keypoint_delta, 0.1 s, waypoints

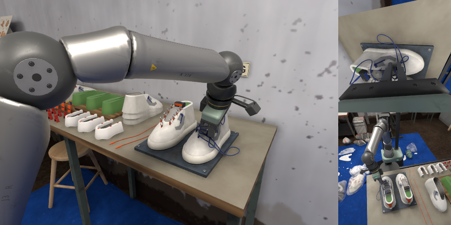R 132 276 556, 2 91 41, -52 36 -77, 12. Base. Camera 374, 0 36 93, 100 0 0

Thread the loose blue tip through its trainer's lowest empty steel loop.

R500500499492505493504496511 B500499500
